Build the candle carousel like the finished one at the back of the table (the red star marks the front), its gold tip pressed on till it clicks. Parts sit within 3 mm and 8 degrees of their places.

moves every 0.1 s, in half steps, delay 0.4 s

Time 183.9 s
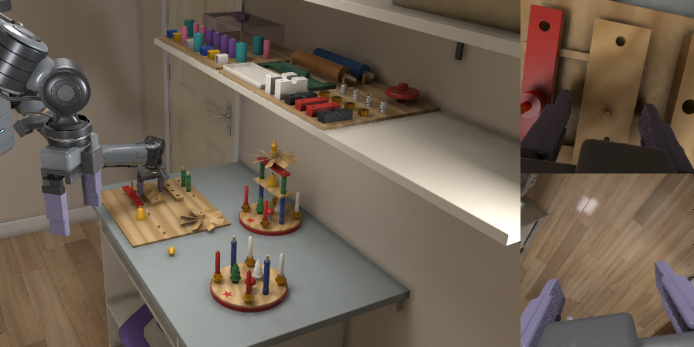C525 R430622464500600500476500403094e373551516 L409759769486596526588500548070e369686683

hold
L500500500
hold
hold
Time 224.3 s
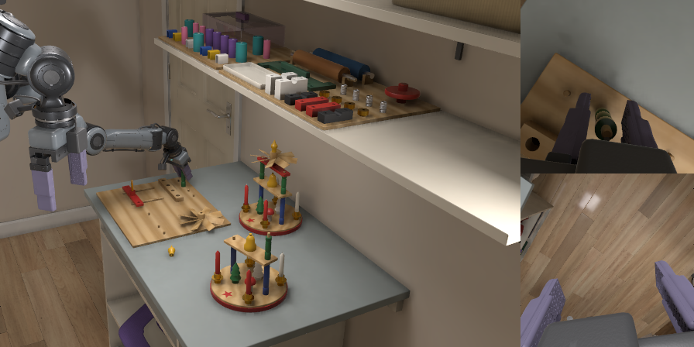C525 R419622484500600500476500403094e363551536 L441753792528590534578500437034e371681705

hold
hold
L500482500
L500464497
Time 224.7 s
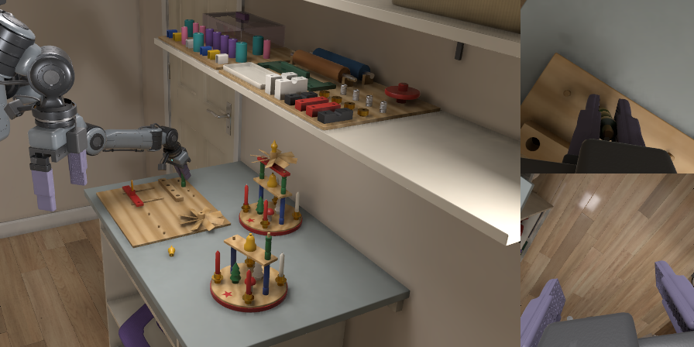C525 R419622484500600500476500403094e363551536 L441753792528590534578500437017e371681705

L505454486
L510450469499502499500
L522452441499506499500
L529458420499508499500
L533466407497512500500
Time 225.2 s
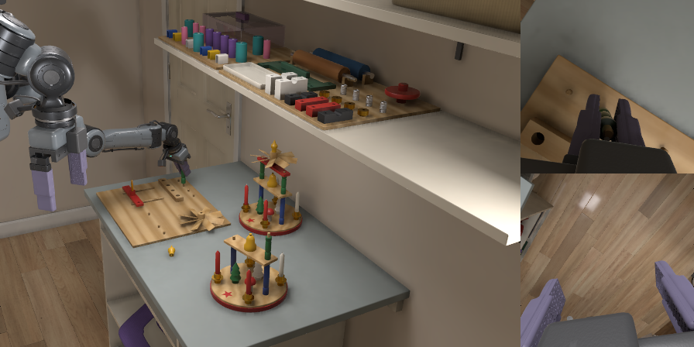C525 R420622484500600500476500403094e363551536 L441747792528590534578500437017e370682704

L534470403499516501500
L534474403500520500500
L534478400500522500500
L534480400501524501500
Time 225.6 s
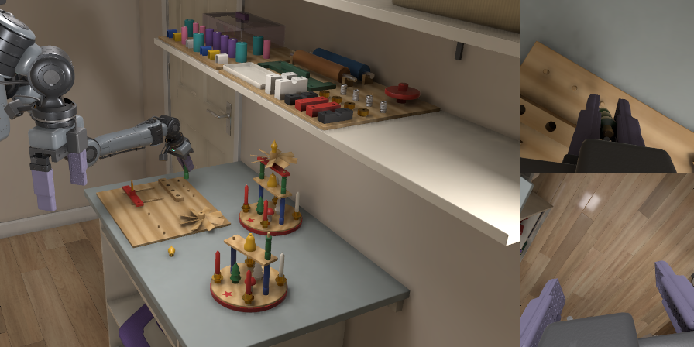C525 R420622484500600500475500403094e363551536 L446737777531590532574498433017e368687695

L535478401501524501500
L535478401500524500500
L534478400500524500500
L534478400501524501500
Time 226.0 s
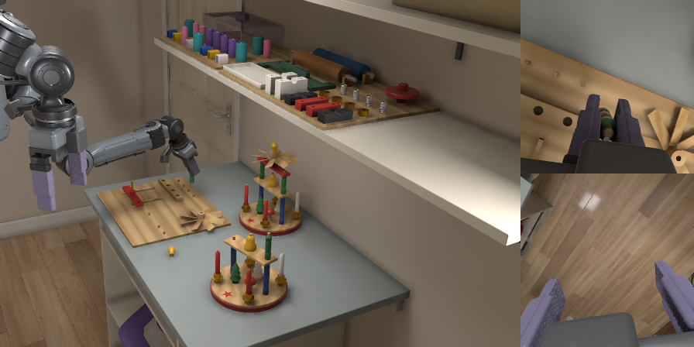C525 R419622484500600500475500403094e363551536 L454731755534590527563499423017e365692685

L535478401501524501500
L535480401500524500500
L534478400500522500500
L534478400500522500500
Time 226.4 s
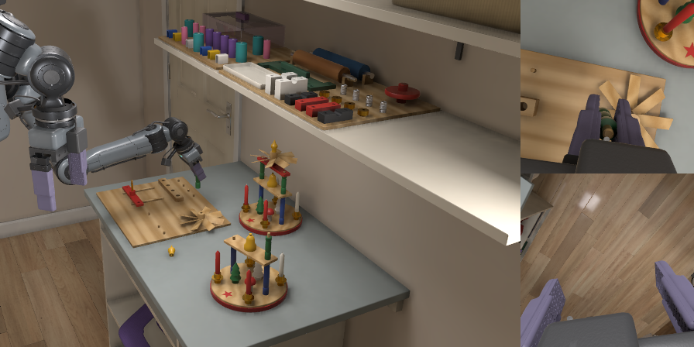C525 R419622484500600500476500403094e363551536 L461726733538590521548500412017e363694678

L534478403500524500500
L534478400500524500500
L533478399500524500500
L534478400500524500500
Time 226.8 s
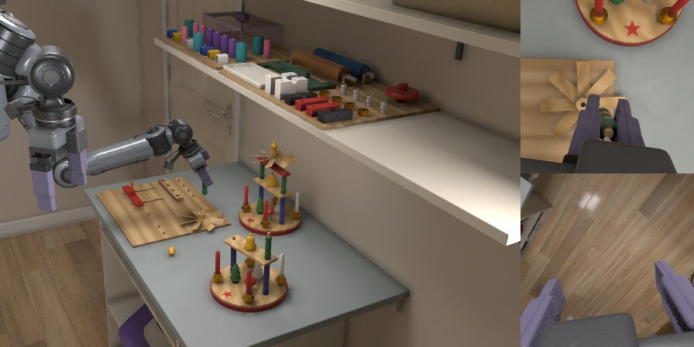C525 R419622484500600500476500403094e363551536 L468722713541590516534501406017e363694675

L534478400500524500500
L534478400500524500500
L533478399501524499500
L533480399501522499500
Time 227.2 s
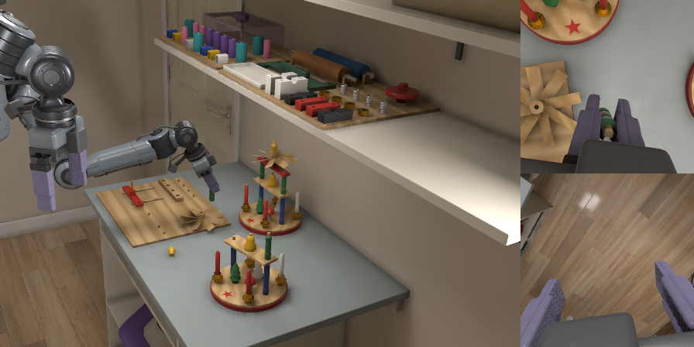C525 R419622484500600500476500403094e363551536 L476716688543590508514502401017e367694671

L531484400500520500500
L534486400499518501500
L534492400497516500500
L530500407497512500500
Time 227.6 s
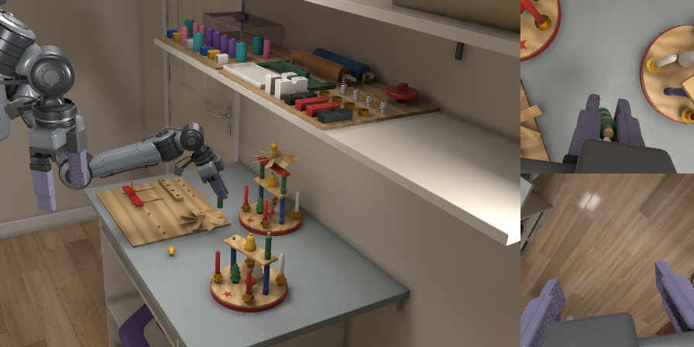C525 R420622484500600500475500403094e363551536 L483712669544590501498503400017e373691666

L523508420497506500500
L518510443497502500500
L513512463497502500500
L507508481
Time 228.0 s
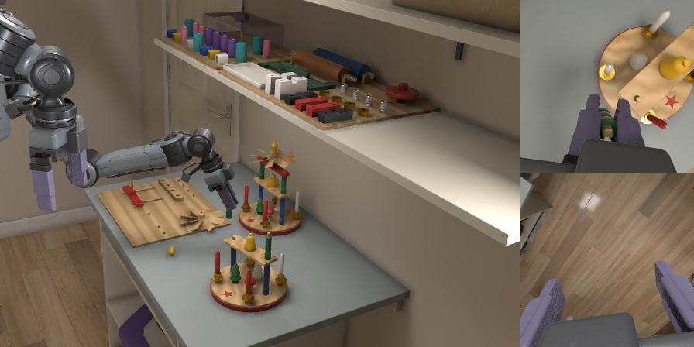C525 R420622484500600500476500403094e363551536 L492709643543590494482502402017e381687660

hold
hold
hold
L499514504
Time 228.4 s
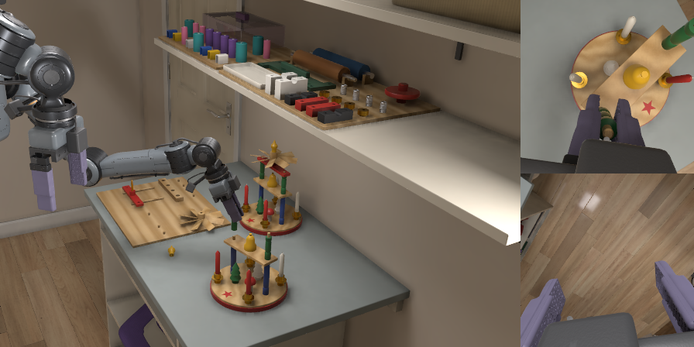C525 R420622484500600500476500403094e363551536 L495712632543590492480500402017e385683655

L499528507497500500500
L497528506
L499520501
L499516501
L500514503
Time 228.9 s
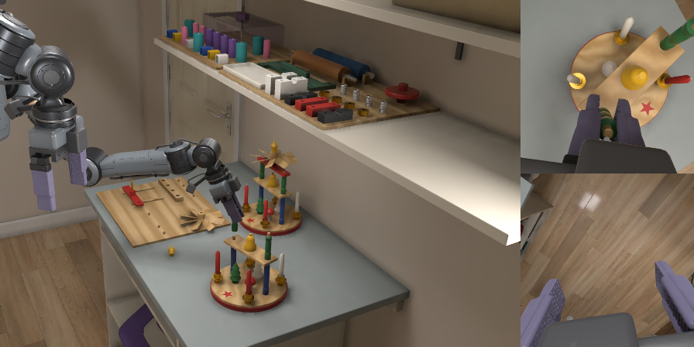C525 R420622484500600500476500403094e363551536 L495713632543590492480500402017e385683655

L501514501
L500512500
hold
L500502500
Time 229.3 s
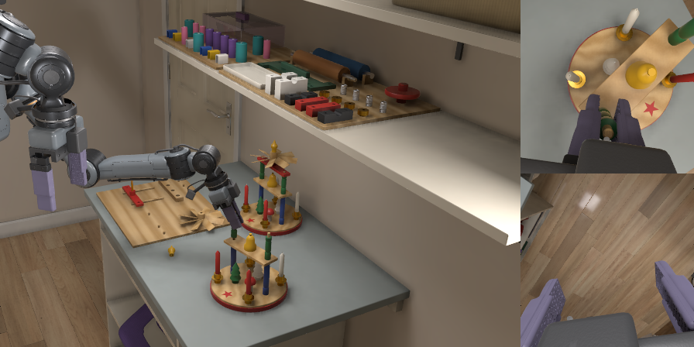C525 R420622484500600500475500403094e363551536 L495718633543590490480499402017e384684655

hold
hold
L500502500500502500513
hold
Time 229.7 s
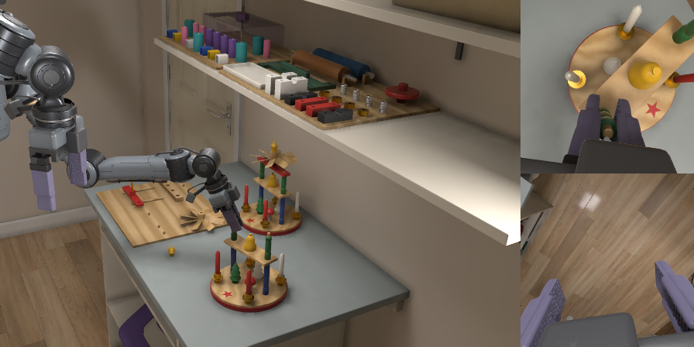C525 R420622484500600500475500403094e363551536 L495720633543590490480499402017e383685655

hold
hold
L500496500
L500478500
L500458500
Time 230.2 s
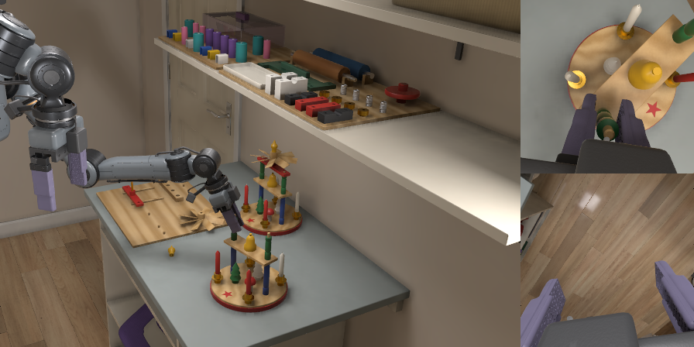C525 R419622484500600500476500403094e363551536 L495720633543590490479499402030e383685655

L500438500
L497430503500498500508
L488442516501498501500
L474462533501496501500
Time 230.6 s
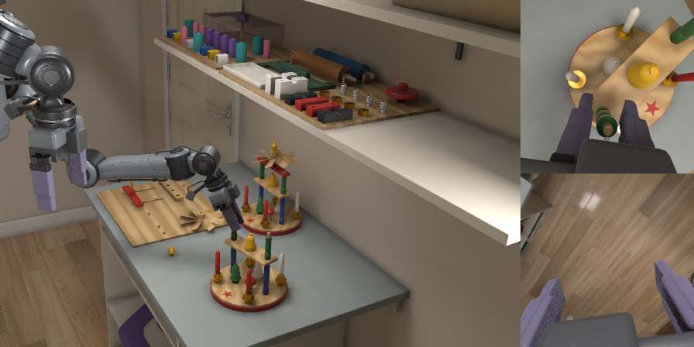C525 R419622484500600500476500403094e363551536 L495717633543590490479499402030e383684655

L455484559501490501500
L440500578501482501500
L434512584499474501500
L437518581497468503500
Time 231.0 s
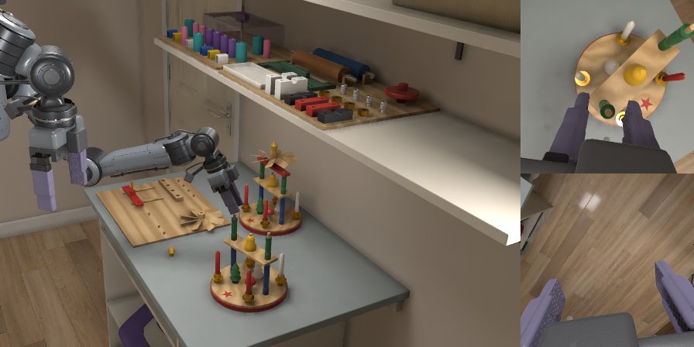C525 R420622484500600500475500403094e363551536 L494705634543590491480499402037e385683655

L441518577497464503500
L447518571497462503500
L448520567497462503500
L448520567496462502500
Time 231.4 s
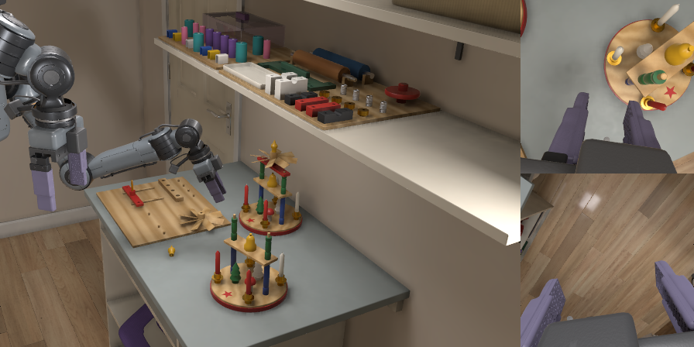C525 R419622484500600500476500403094e363551536 L480704652543590498497499400038e375690662

L450518568497462500500
L450518568499464501500
L448518567499464501500
L445518567499462501500
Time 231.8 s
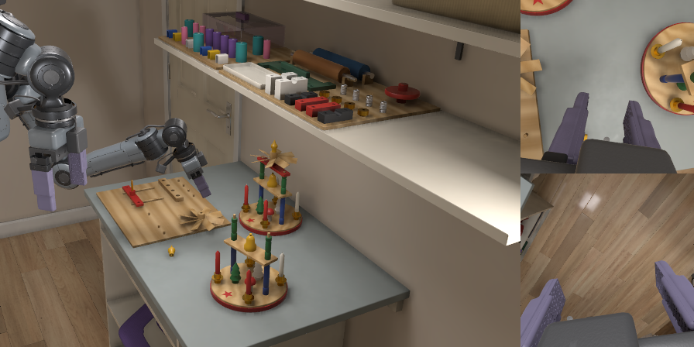C525 R420622484500600500476500403094e363551536 L468708668541591507525497403038e364694672

L447518568499462501500
L450518568497462500500
L448518567500462500500
L447518565500462500500
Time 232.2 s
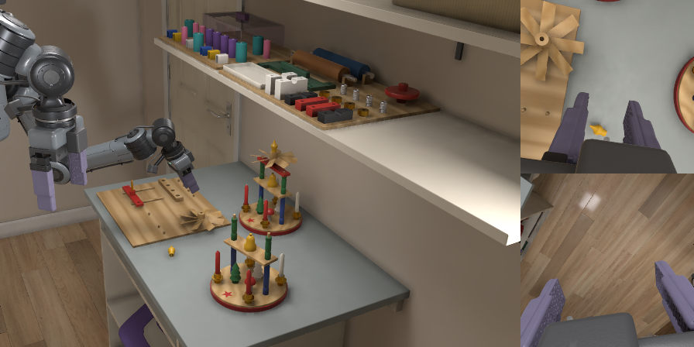C525 R419622484500600500476500403094e363551536 L456712683537591517552495415038e354695683

L448518567500464500500
L447518565500464500500
L445518567501462501500
L447518565501462501500
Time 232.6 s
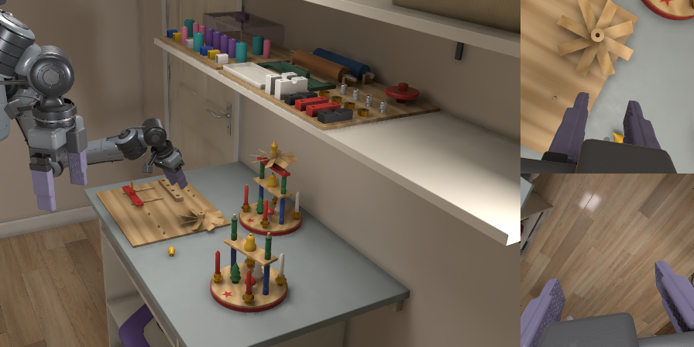C525 R419622484500600500475500403094e363551536 L444716698530592526575494434038e344694693

L447518565503462500500
L447518565503462500500
L445518567501462501500
L447518565501464501500
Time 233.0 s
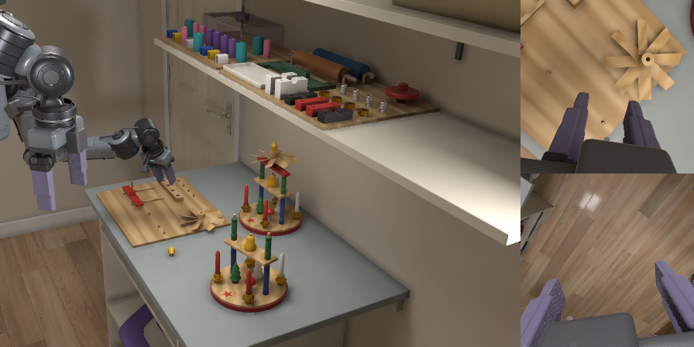C525 R419622484500600500476500403094e363551536 L433720711523592533589494454038e335692700

L444520565503464500500
L442522567503462500500
L438524574503464503500
L436528577502468504500
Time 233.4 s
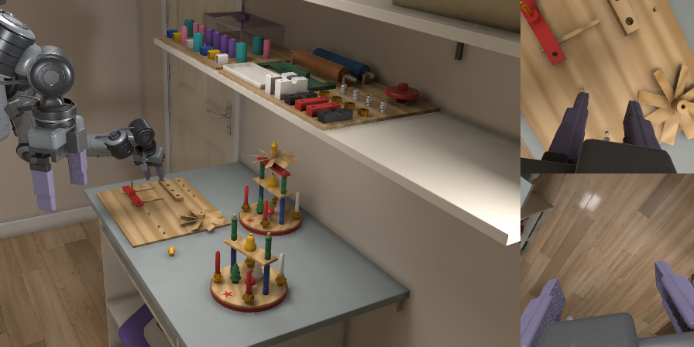C525 R420622484500600500476500403094e363551536 L420724727511591539599495486038e328689705

L437532572502476504500
L447530562502486507500
L460526548500492506500
L475518532500496503500
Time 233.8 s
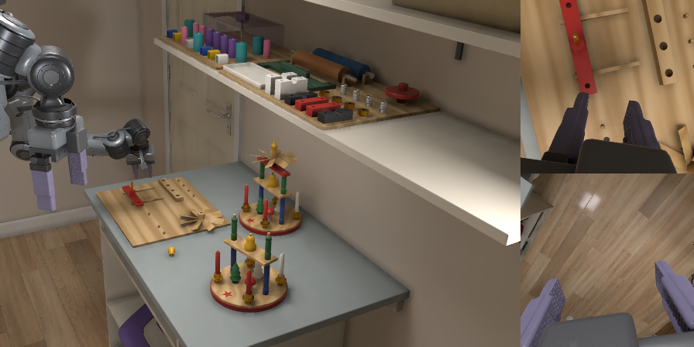C525 R420622484500600500475500403094e363551536 L407729743498591542599496513038e322687707

L488512513500500503500
hold
hold
hold
